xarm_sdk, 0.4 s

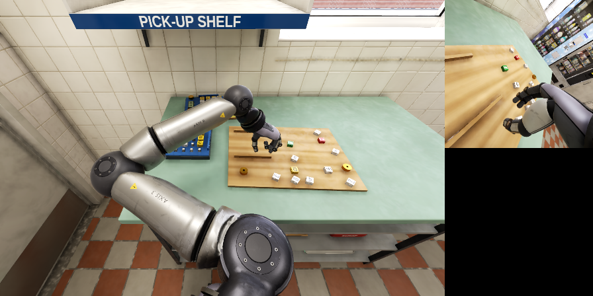R 115 -480 81, 2 0 -100, -89 -46 -2, 31, tips 13 17 104, 20 61 106, 5 61 105, -8 33 55. Base. Head -67 45. Camera 83 -77 464, 28 -65 -70, -92 -39 0
arm.set_servo_cartesian([114.6, -480.3, 81.2, -179.0, -0.2, -62.8])
arm.set_gripper_position(331)
arm.move_thumb(12.7, 17.2, 104.3)
arm.move_index(20.1, 61.2, 105.6)
arm.move_middle(5.1, 61.1, 105.2)
arm.move_ring(-8.1, 33.5, 54.9)
base.move(0.0, 0.0, 0.0)
head.move(-66.9, 44.6)

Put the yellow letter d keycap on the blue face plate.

arm.set_servo_cartesian([10.3, -490.0, 67.7, -180.0, -0.1, -66.4])
arm.set_gripper_position(332)
arm.move_thumb(12.8, 17.2, 104.3)
arm.move_index(20.1, 61.7, 105.6)
arm.move_middle(5.2, 61.1, 105.2)
arm.move_ring(-8.1, 33.5, 55.0)
